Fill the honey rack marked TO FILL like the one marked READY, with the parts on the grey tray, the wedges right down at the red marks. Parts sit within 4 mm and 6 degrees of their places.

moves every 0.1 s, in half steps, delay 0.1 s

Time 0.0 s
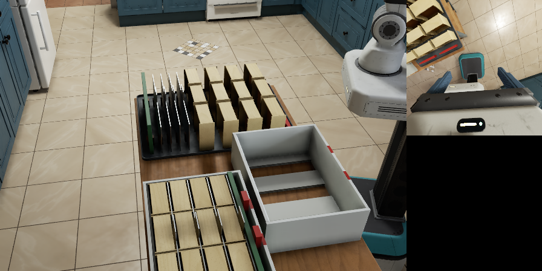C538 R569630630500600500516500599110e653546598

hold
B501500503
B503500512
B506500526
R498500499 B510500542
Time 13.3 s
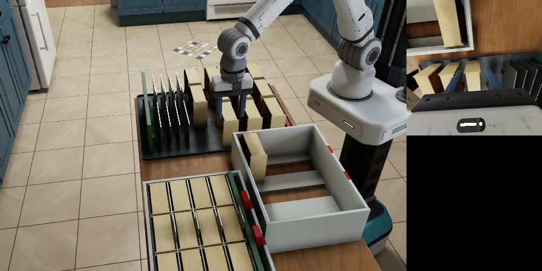C538 R516683513500600500402500482056e585578556

R448500590
R448500590
R448500590
R448500590
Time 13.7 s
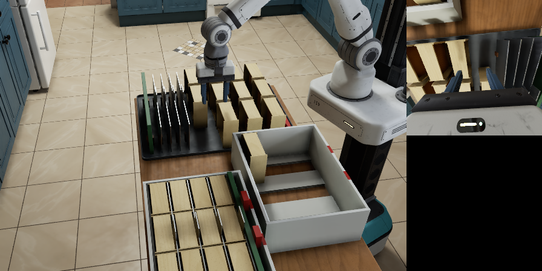C538 R504683533500600500402500482056e580579563

R449500588
R459500574
R470500555
R482500531
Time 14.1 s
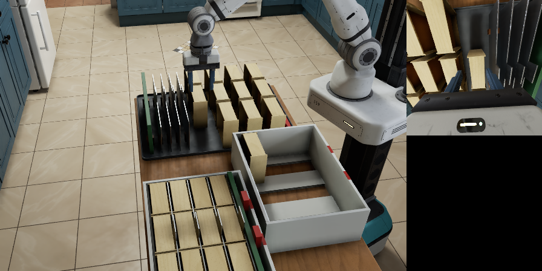C538 R494683550500600500402500482056e575581570

R492500514
R498500503
hold
R500500500
hold
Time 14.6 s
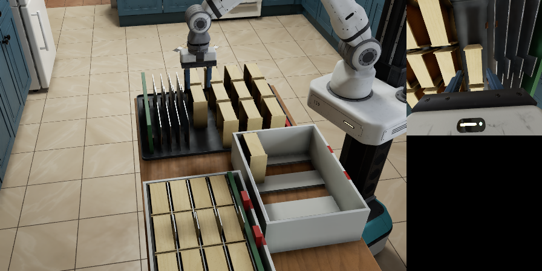C538 R492683553500600500402500482056e573582572

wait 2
R500516500
R498534499
R497544501
R499542502500500500477
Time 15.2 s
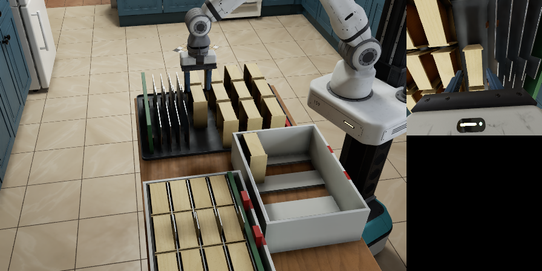C538 R492687553500600500402500482056e572583572

R501528503
R500512500
hold
hold
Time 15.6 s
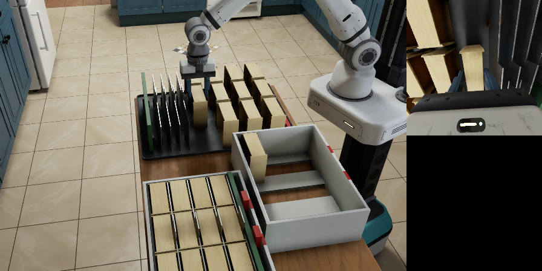C538 R492693553500600500402500482041e569585571

R500500500
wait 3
R500480500
R500456500
R500424500
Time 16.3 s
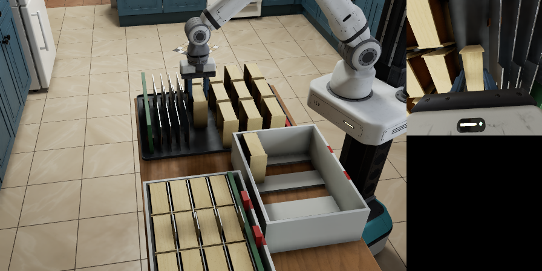C538 R492692553500600500402500482039e569584571

R502404501
R502396501
R503404499
R506426485
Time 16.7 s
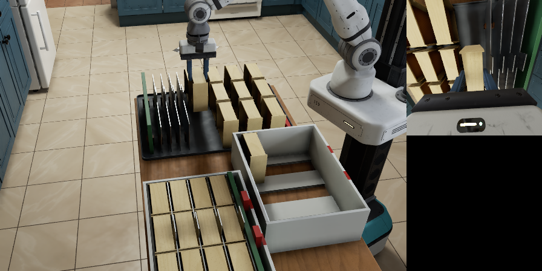C538 R492673553500600500402500482039e576579573

R516448465
R529472438
R540488415
R545496403
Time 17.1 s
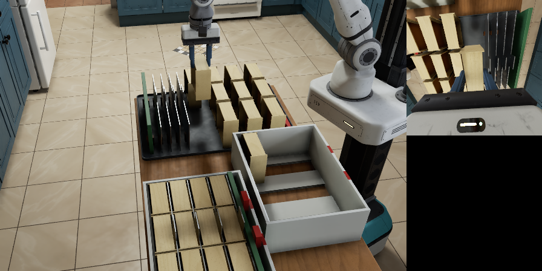C538 R495661546500600500402500482039e582576571

R546498402
R546500402
R546500402
R546500402
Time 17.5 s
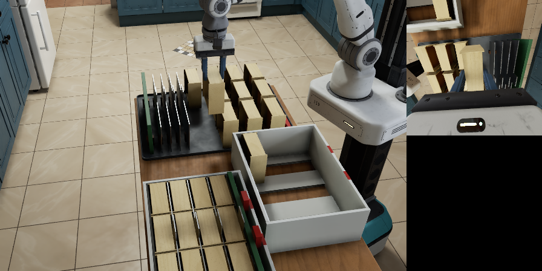C538 R505660525500600501402500482039e586575564

R546500402
R546500402
R546500402
R546500402
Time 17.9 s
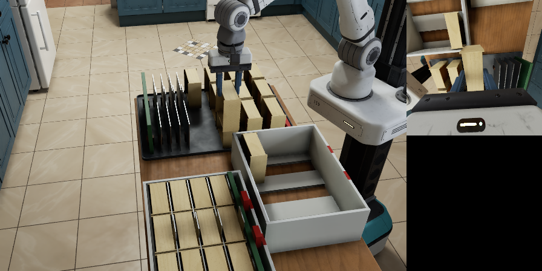C538 R516660503500600501402500482039e589577556

R546498402
R546498402
R545500403
R545500403
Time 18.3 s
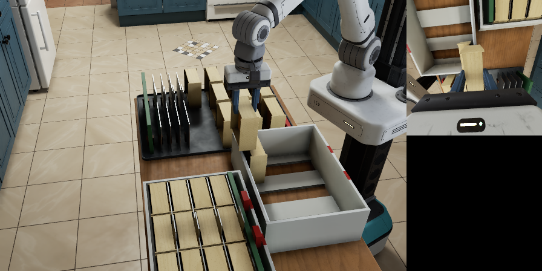C538 R526660482500600501402500482039e590580546

R544498405
R538500418
R529500438498500499500
R517498463
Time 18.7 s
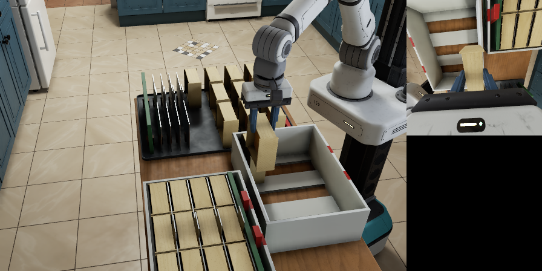C538 R536660462500600501402500482039e591585535

R509498484
hold
R500500500
hold
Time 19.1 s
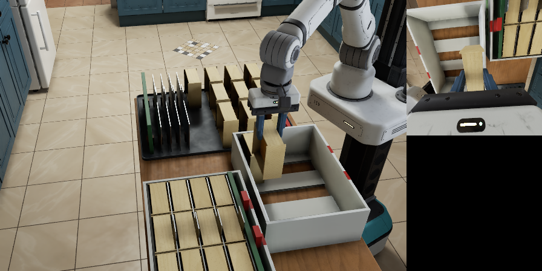C538 R538660457500600500402500482039e592587532

hold
hold
R501514503
R501532503499500502500
